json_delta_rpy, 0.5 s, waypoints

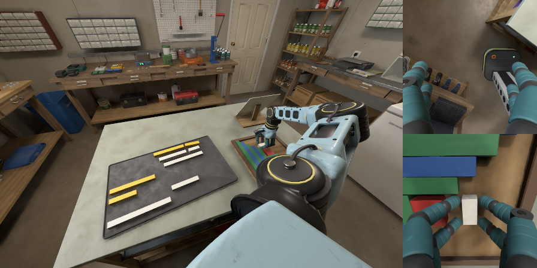R 215 -708 42, 0 0 -100, 87 -50 0, 24, tips 19 -20 131, 19 20 131, -19 20 131, -19 -20 131. L 393 410 304, 0 0 -100, 0 -100 0, 112, tips 19 66 131, 19 -66 131, -19 -66 131, -19 66 131. Base. Head -47 42. Camera 109 -62 615, 50 -55 -67, -73 -68 0

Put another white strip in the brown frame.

{"right": {"position": {"x": -5.4, "y": 5.6, "z": 8.9}, "rotation": {"roll": 6.6, "pitch": 11.1, "yaw": 0.7}, "grip": 0.24, "thumb": {"thumb_x": 0.0, "thumb_y": -1.1, "thumb_z": 0.0}, "index": {"index_x": 0.0, "index_y": 1.2, "index_z": 0.0}, "middle": {"middle_x": 0.0, "middle_y": 1.2, "middle_z": 0.0}, "ring": {"ring_x": 0.0, "ring_y": -1.1, "ring_z": 0.0}}, "left": {"position": {"x": 0.8, "y": -0.2, "z": -0.2}}}
